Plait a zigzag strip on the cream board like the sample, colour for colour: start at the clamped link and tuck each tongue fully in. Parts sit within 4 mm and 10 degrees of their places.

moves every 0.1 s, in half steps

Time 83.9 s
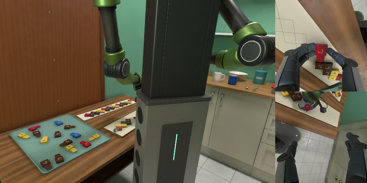C518 R555584495483583553526452584126t500425646i512574647m488574647e605512403 L512632515500600500517500401029t500523646i512478647m488478647e478543459

hold
hold
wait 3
L496502498
hold
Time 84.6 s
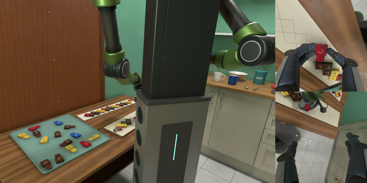C518 R555584495483583553526452584126t500425646i512574647m488574647e605512403 L512632515500600500517500401029t500523646i512478647m488478647e478543459

hold
hold
hold
L496504498500502500500
L493510495
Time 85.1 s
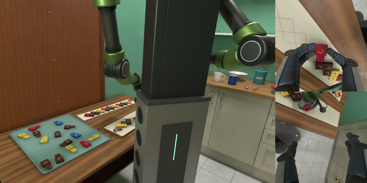C518 R555584495483583553526452584126t500425646i512574647m488574647e605512403 L511633515500600500517500401029t500523646i512478647m488478647e478543459

L491516495498504500500
L491516495
L490516497
L488512497
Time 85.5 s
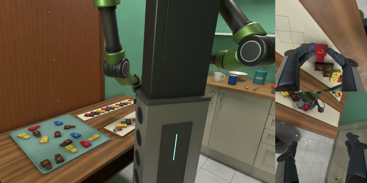C518 R555584495483583553526452584126t500425646i512574647m488574647e605512403 L510636514500600499515499401029t500523646i512478647m488478647e478543460

L483508496
L477504494
L471500495
L465500494
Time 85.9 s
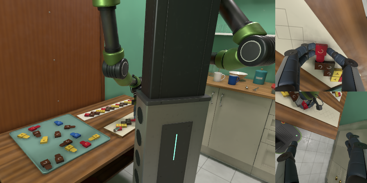C518 R555584495483583553526452584126t500425646i512574647m488574647e605512403 L506636514500600499515499401029t500523646i512478647m488478647e477543459

L463500494
L467500493
L473500495
L481500496
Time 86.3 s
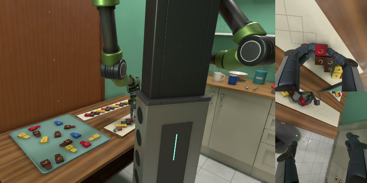C518 R555584495483583553526452584126t500425646i512574647m488574647e605512403 L501636513500600499515499401029t500523646i512478647m488478647e475544456

hold
L494500499
hold
Lt500494498
hold
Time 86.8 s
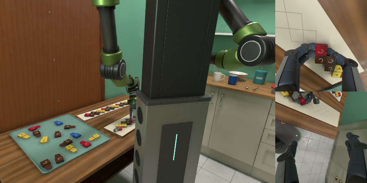C518 R555584495483583553526452584126t500425646i512574647m488574647e605512403 L500636513500600499515500401028t500523645i512478647m488478647e475544456

hold
Lt500497499i500502499m500502499
Lt500501500i500501500m500501500
Lt500502500i500498500m500499500
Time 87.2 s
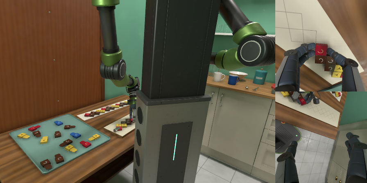C518 R555584495483583553526452584126t500425646i512574647m488574647e605512403 L500636513500600499515500401029t500524645i512477647m488477647e475544456

Lt500503500i500497500m500497500
Lt500504500i500495500m500495500
hold
hold
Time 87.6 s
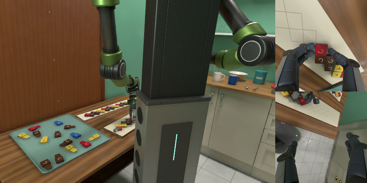C518 R555584495483583553526452584126t500425646i512574647m488574647e605512403 L500636513500600499515500401037t500528645i512474646m488474646e475544456

Li500497500m500498500
L500492498m500498500
L500478498m500499500
L494466497504500498500i500500501
L483460494510502497500i500501500
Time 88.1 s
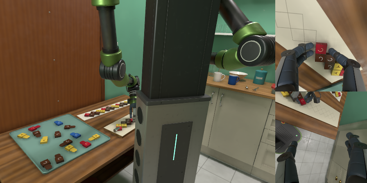C518 R555584495483583553526452584126t500425646i512574647m488574647e605512403 L500635512500600500515500401040t500528645i512472646m488472647e474544454

L454460483517504494500
L416462466526508495500
L381466454528512497500
L354476445522514504500
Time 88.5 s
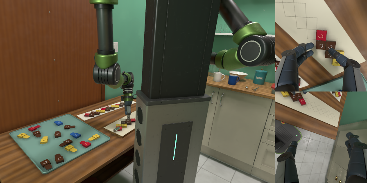C518 R555584495483583553526452584126t500425646i512574647m488574647e605512403 L489627509503599512512511401039t500528645i512473647m488472647e469546438

L341484442515514511500
L337494440508514515500
L337498442500516518500
L335502443496516519500
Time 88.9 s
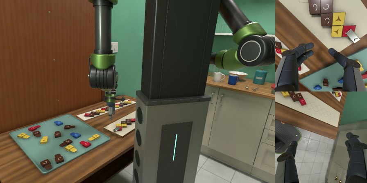C518 R555584494483583553526452584126t500425646i512574647m488574647e605512403 L463625499499598518503518402039t500528645i512473647m488472647e470546424

L335502443490516517500
L333502443487514513500
L333504443483516510500
L331504445481516506500
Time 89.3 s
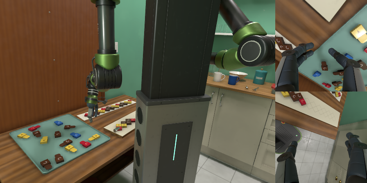C518 R555584495483583553526452584126t500425646i512574647m488574647e605512403 L436626490494599513493513401039t500528645i512473647m488472647e474545424

L331506445480516500500
L329504445481516496500
L329504443483516494500
L329504443487516493500
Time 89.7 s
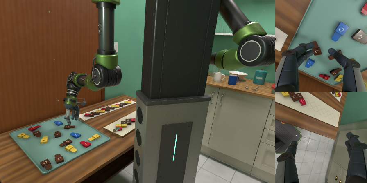C518 R555584495483583553526452584126t500425646i512574647m488574647e605512403 L409626481497600504484503401039t500529645i512473647m488472647e469546435

L331504441491516495500
L331502441494518499500
L331500441496518500500
L331500443498518502500
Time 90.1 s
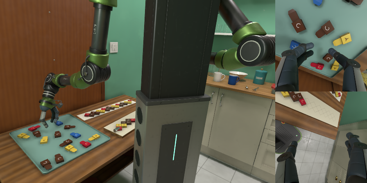C518 R555584495483583553526452584126t500425646i512574647m488574647e605512403 L382627471501600500474501403039t500529645i512473647m488472647e455545444

L340502446498516502500
L356506450498514502500
L385508462500512502500
L419510474
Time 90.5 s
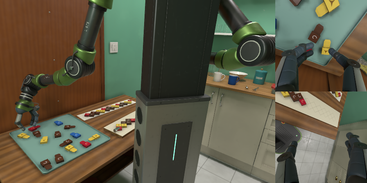C518 R555584495483583553526452584126t500425646i512574647m488574647e605512403 L360628463501600500467500405039t500529645i512473647m488472647e437540449

L454508485500504502500
L479504494
hold
hold
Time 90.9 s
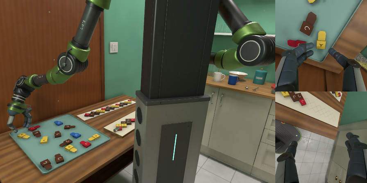C518 R554584495483583553526452584126t500425646i512574647m488574647e605512403 L351630461500600500465500406039t500529645i512473647m488472647e431537450

hold
hold
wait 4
L502520500
L502540500500498500500
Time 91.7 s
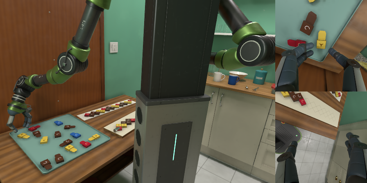C518 R555584495483583553526452584126t500425646i512574647m488574647e605512403 L351630461500600500465500406039t500529645i512473647m488472647e431537450

L502550500
L502546500
L502534500
L502522502
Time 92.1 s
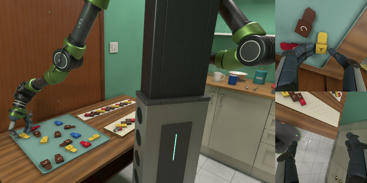C518 R554584495483583553526452584126t500425646i512574647m488574647e605512403 L351638461500600500466500406039t500529645i512473647m488472647e424534452

L502510500
hold
hold
Lt500496500i500504500m500504500
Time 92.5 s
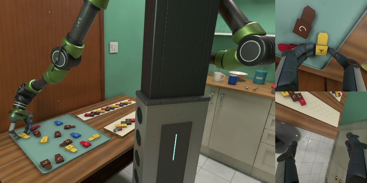C518 R555584495483583553526452584126t500425646i512574647m488574647e605512403 L351639461500600500466500406039t500528645i512473646m488472647e423533453

L502500500t500495500i500505500m500505500
hold
Lt500495500i500505500m500505500
Lt500498500i500501500m500501500
Lt500495499i500503499m500503499
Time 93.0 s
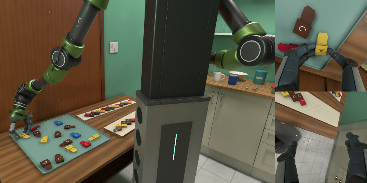C518 R555584495483583553526452584126t500425646i512574647m488574647e605512403 L351639461500600500466500406030t500524646i512477647m488477647e423532453

Lt500495498i500503499m500503499
Lt500494498i500505499m500505499
hold
hold
L500472500m500504499
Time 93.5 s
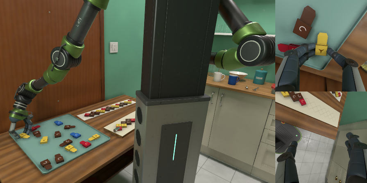C518 R555584495483583553526452584126t500425646i512574647m488574647e605512403 L351639461500600500466500406028t500523645i512478646m488478646e423532453

L500446500
L502446500
L504464500
hold
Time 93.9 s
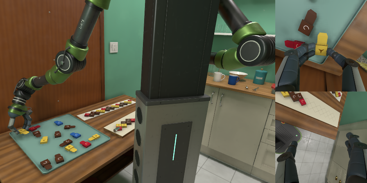C518 R555584495483583553526452584126t500425646i512574647m488574647e605512403 L352633461500600500466500406028t500523645i512478647m488478646e429536451

hold
hold
hold
B499497500
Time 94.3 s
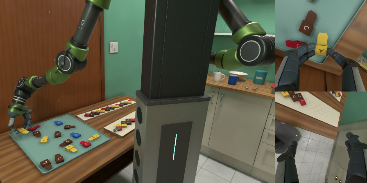C518 R554584495483583553526452584126t500425646i512574647m488574647e605512403 L351632461500600500466500406028t500523645i512478647m488478646e429536451

B496487500
B491473500
B486459500
B482449500
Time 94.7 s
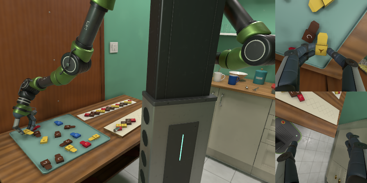C518 R563583495484583553525451584126t500425646i512574647m488574647e614512402 L360633461501600500466500406028t500523645i512478647m488478646e440537450

B480442499
B480440499
B481442500
B483448500
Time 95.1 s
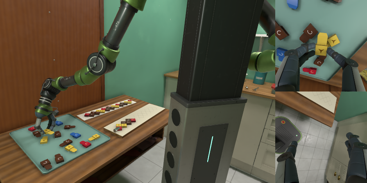C518 R591584494483583553526452584126t500425646i512574647m488574647e640512402 L388631460500600500466500406028t500523645i512478647m488478646e465537450

B486458500
B490471500
B495486500
hold
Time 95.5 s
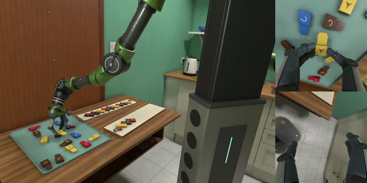C518 R606584493483583553526452584126t500425646i512574647m488574647e655512402 L402631460499600500466500406028t500523645i512478647m488478646e479536450

hold
hold
hold
hold
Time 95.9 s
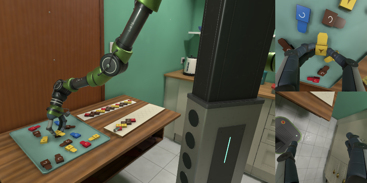C518 R603583494483583553526451584126t500425646i512574647m488574647e654512402 L400633460500600500466500406028t500523645i512478647m488478646e478536450

L508494499
hold
hold
hold
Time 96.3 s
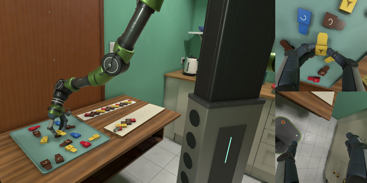C518 R604584493483583553526452584126t500425646i512574647m488574647e654512402 L401632460500600500466500406028t500523645i512478647m488478646e479536450

hold
hold
hold
L511488505500502500500
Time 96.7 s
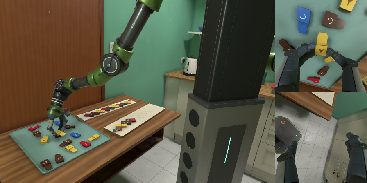C518 R604584493483583553526452584126t500425646i512574647m488574647e654512402 L401632460500600500466500406028t500523645i512478647m488478646e478536450

L524480514500506500500
L550474533500514500500
L576474555500522500500
L602478574500532500500
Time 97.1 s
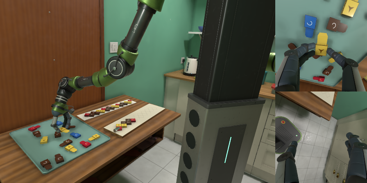C518 R604584493483583553526452584126t500425646i512574647m488574647e654512402 L407629464500600500460500408028t500523645i512478647m488478646e487540449

L622484588500536500500
L632490593500540500500
L634494595502540500500
L632498595502542500500
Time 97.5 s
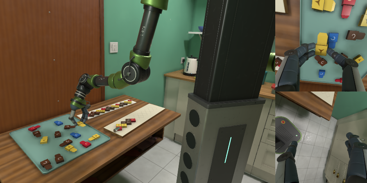C518 R604584494483583553526452584126t500425646i512574647m488574647e654512402 L427627479499600499441499419028t500523645i512478647m488478646e504545445

L632500595502542498500
L633500597500542498500
L635500597500540498500
L633500597502540500500
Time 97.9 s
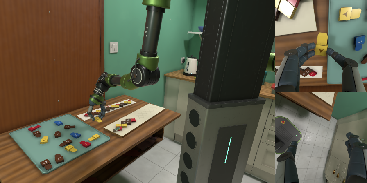C518 R604584493483583553526452584126t500425646i512574647m488574647e654512402 L448627495499600499424499435028t500523645i512478647m488478646e512546442

L635502597502540498500
L633500597502542498500
L633502597502542498500
L633502597502542498500
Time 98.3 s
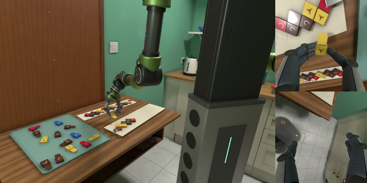C518 R604584494483583553526452584126t500425646i512574647m488574647e654512402 L470627511499600500411499455028t500523645i512478647m488478646e515546442

L631506597502540498500
L620508590502536498500
L605512578500532498500
L581514560500524498500
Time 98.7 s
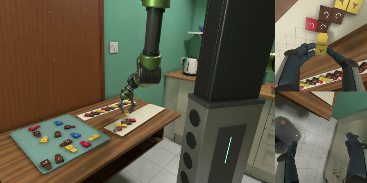C518 R604584494483583553526452584126t500425646i512574647m488574647e654512402 L488628524499600500404499473028t500523645i512478647m488478646e516545449

L557514542500518498500
L531510523
L513504511502504500500
hold
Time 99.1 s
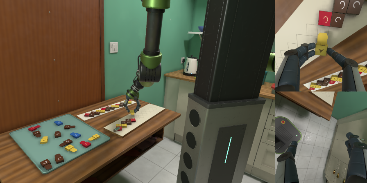C518 R604584494483583553526452584126t500425646i512574647m488574647e654512402 L498630531500600500402500482028t500523645i512478647m488478646e517544454

hold
L500500498t500496500
hold
hold
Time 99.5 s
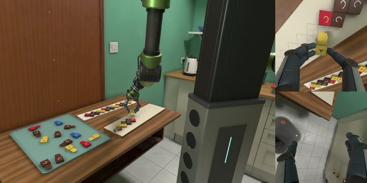C518 R604584494483583553526452584126t500425646i512574647m488574647e654512402 L498630531500600500402500482029t500523646i512478647m488478646e517544454

hold
L498500498
hold
hold
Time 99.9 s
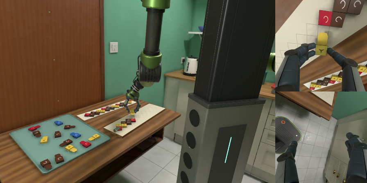C518 R604584494483583553526452584126t500425646i512574647m488574647e654512402 L498630531500600500402500482029t500524646i512478647m488478646e517544453

L499520492
L499538488
L500542484
L501530486
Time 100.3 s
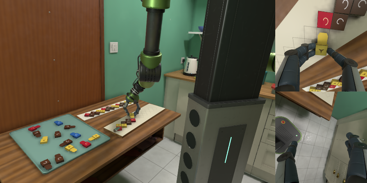C518 R604584494483583553526452584126t500425646i512574647m488574647e654512402 L497635530500600500402500482029t500524646i512478647m488478646e517544454

L502514482
L504504478
L505500469
L506500463
